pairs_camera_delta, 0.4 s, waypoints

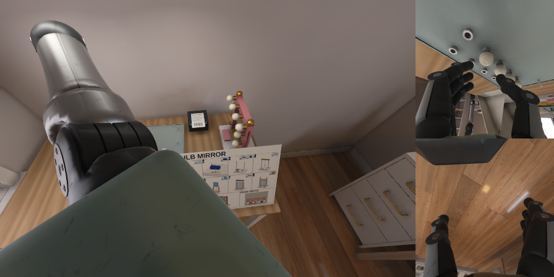R 264 923 701, 8 67 74, 73 -54 42, 126, tips 0 -79 143, 23 77 145, 0 78 144, -23 78 145. L -400 49 812, 33 79 51, 66 -58 47, 43, tips 0 31 145, 23 -29 147, 0 -29 147, -23 -28 146. Base. Head 49 53. Camera 1527, 0 -60 -80

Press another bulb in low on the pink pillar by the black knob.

R: position x=+0 y=+0 z=+0 rotation rx=+0.0 ry=+0.1 rz=+0.0 thumb thumb_x=+0 thumb_y=-1 thumb_z=-1 index index_x=+0 index_y=+0 index_z=+0 middle middle_x=+0 middle_y=+0 middle_z=+0 ring ring_x=+0 ring_y=+0 ring_z=+0 | L: position x=+2 y=+24 z=+32 grip=-1 thumb thumb_x=+0 thumb_y=+0 thumb_z=+0 index index_x=+0 index_y=-1 index_z=+0 middle middle_x=+0 middle_y=+0 middle_z=+0 ring ring_x=+0 ring_y=+0 ring_z=+0 | base forward=+0 left=+0 turn_left=+0.0 | head pan=-0.1 tilt=+0.0
